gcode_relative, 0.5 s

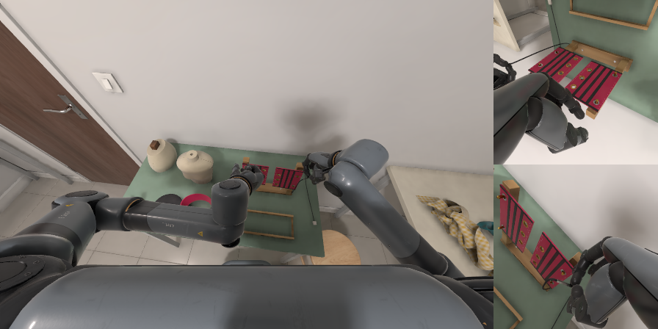R 409 -217 1075, -14 2 -99, 98 13 -13, 0, tips 18 38 107, 24 51 108, 6 44 65, -13 41 59. L 421 19 1112, 89 30 -34, -4 80 60, 4, tips 17 -32 124, 25 -61 125, 6 -44 74, -13 -40 66. Head 0 56. Camera 121 1 1575, 56 0 -83, 0 -100 0

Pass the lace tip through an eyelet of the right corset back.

T1 G91 G1 X21.3 Y25.3 Z14.3 A1.7 B-1.4 C19.9 S0.0
T2 G91 G1 X-7.9 Y-16.8 Z-3.7 A12.8 B-1.9 C-15.5 S4.4
